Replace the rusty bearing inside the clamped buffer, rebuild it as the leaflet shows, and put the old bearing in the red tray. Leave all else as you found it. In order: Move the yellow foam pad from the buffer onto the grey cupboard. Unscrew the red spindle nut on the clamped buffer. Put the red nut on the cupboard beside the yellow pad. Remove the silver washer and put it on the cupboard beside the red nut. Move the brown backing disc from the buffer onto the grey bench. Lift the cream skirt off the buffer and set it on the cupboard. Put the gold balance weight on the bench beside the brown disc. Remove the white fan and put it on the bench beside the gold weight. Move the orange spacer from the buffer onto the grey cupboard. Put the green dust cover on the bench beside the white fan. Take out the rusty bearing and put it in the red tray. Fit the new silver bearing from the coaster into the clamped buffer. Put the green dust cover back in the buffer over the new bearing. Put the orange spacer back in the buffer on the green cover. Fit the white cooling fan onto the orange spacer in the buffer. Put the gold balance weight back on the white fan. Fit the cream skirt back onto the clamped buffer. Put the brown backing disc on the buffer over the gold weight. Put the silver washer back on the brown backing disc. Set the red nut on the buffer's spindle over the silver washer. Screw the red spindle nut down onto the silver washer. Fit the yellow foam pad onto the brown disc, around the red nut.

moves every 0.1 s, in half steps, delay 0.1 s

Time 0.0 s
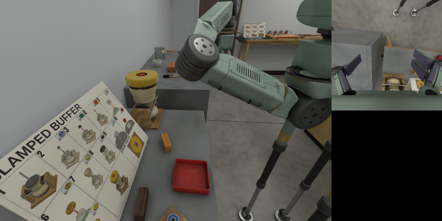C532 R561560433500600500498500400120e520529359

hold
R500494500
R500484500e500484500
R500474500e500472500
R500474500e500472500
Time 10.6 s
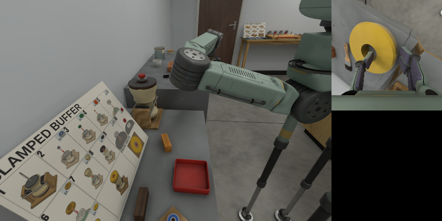C532 R544585463488593536530538412066e515536359

R500486500
R500472500
R500460500
R497452499498500501500
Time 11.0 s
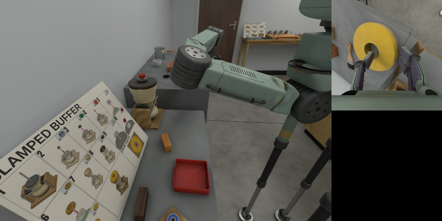C532 R544581463488593536529538412066e516535359

R484438492496506500500
R467428483494514500478
R444434469492522501500
R426444457488530503500
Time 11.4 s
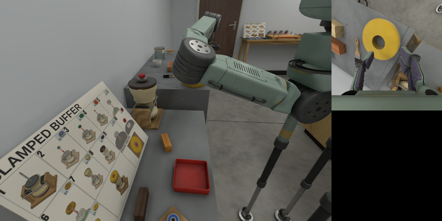C532 R539567461490594534523535409064e517530357

R415458451486534504500
R415468453486534504500
R414472454486534502500
R410474451486536502500
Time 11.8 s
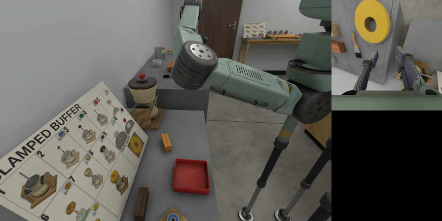C532 R521558450496596526498526404044e517531350

R411474448486536504500
R412474450485536506500
R412472450484534504500
R413474452484534504500e507476512
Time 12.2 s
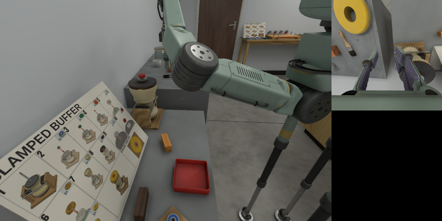C532 R499551438501599516469515406044e517531349

R411476453484536504500e512466514
R413478452485536506500e510470520
R415488453487534505500
R418502454487532505500
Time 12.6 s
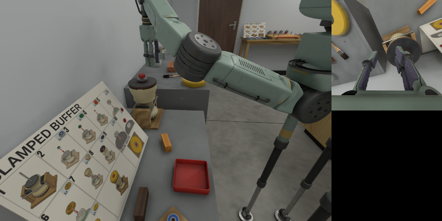C532 R483546429502600507447506415044e519526352

R439528467489524505500
R461546479493514503500
R478546490494506502500
R492534497
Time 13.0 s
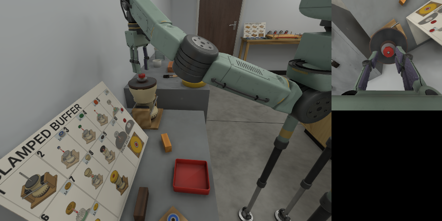C532 R471553422501600500435501424044e518528354

R500524500
R500518500501500502500
hold
hold
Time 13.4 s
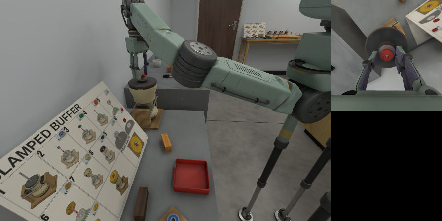C532 R471558422500600500434500425044e517531352

hold
R500500500500500500460
R500500500500500500460
R500500500500500500460
R500500500500500500462
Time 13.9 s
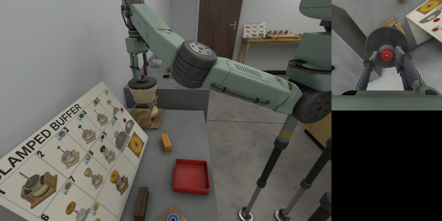C532 R471558422500600500434500425038e517531352

hold
hold
hold
hold
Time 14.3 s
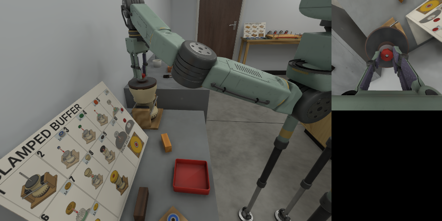C532 R471558422500600500434500425030e517531352

R500500500500476500500
R500500500500432500500
R500500500500402500500
R500500500500394500500
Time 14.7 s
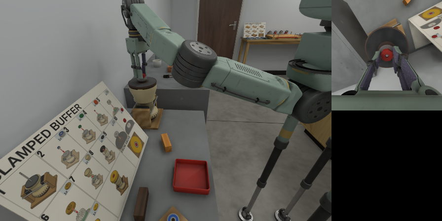C532 R471558422500600500453500412030e517530352

R500500500500392500500
R500500500500394500500
R502500499500394500500
R503500501500392500500
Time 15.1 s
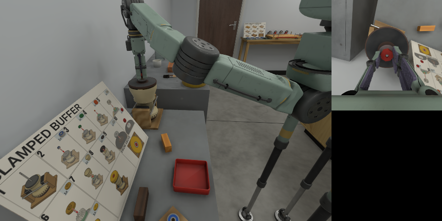C532 R471558422500600499530499405030e518528352

R501500502500392500500
R501500502500394500500
R501500502500396500500
R501500502501392502500
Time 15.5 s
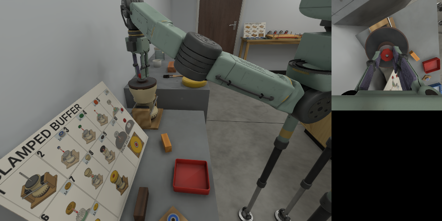C532 R471558422500600500589499455030e519526351

R501500502501394502500
R501500502498396501500
R501500502498396501500
R502500504501394502500
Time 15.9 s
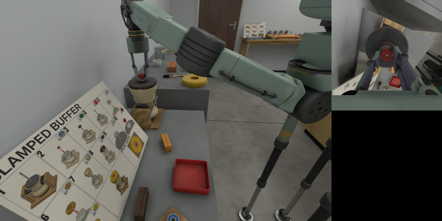C532 R471558421501600499594500533030e521523351

R501500502501394502500
R499500503499394503500
R499500503498394501500e503494503
R499500503499396503500
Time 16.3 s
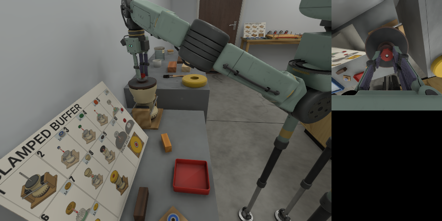C532 R471558421500600500542500591030e522519351

R499500503499396503500e503494503
R499500503498394501500e499506503
R499500503500394500500
R499500503500396500500
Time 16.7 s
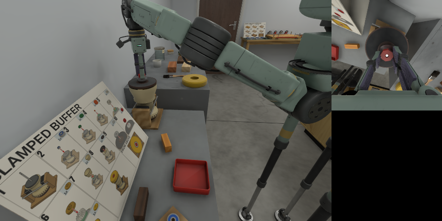C532 R471557422500600500464500593030e522519351

R498500501498394501500e499504503
R498500501498392501500
R498500501500392500500e501498502
R498500501500394500500
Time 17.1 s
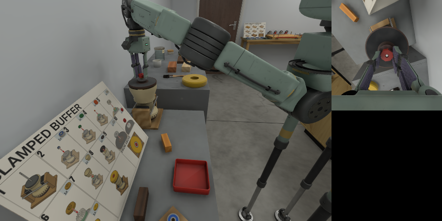C532 R471557422500600499408500540030e523518351

R498500501500418500500
R500500500500462500500
hold
hold
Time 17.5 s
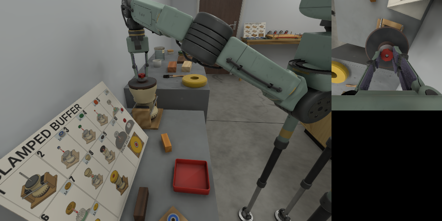C532 R471557422500600500401500484030e524517351

R500500500500500500510
hold
hold
hold
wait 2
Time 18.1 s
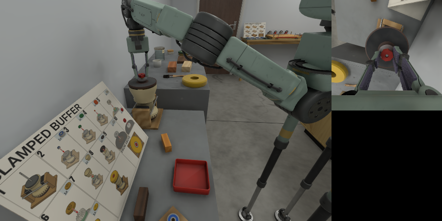C532 R471557422500600500401500483036e524517351

R500500500500508500500
R500500500500544500500
R500500500500584500500
R500502500500604500500
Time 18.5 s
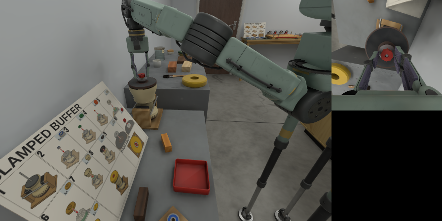C532 R471557422500600500400500497040e523517351

R500502500500606500500
R500500500500606500500
R500500500500606500500
R500500500500604500500
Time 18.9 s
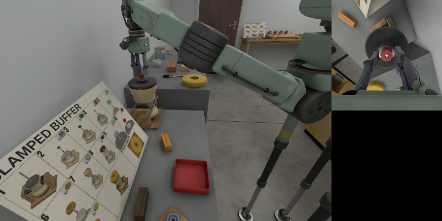C532 R471557422500600500428500569040e521521351

R500500500500604500500
R500500500500606500500
R500502500500606500500
R500500500498606501500
